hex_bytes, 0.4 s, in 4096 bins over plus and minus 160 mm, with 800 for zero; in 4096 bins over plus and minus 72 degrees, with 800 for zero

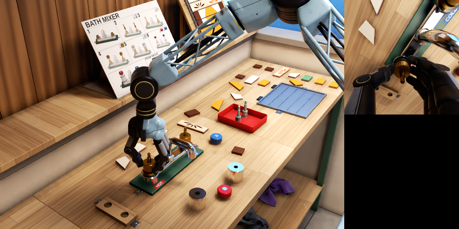R -86 734 994, 0 100 0, 99 0 -12, 35, tips 0 -29 176, 30 22 177, 0 29 178, -30 24 177. Camera 820, -1 49 87, 100 2 0

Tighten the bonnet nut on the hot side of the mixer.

7FC8087FF80B801B90DFF80083A7EF8007CE7F78007C77F28007C27F4
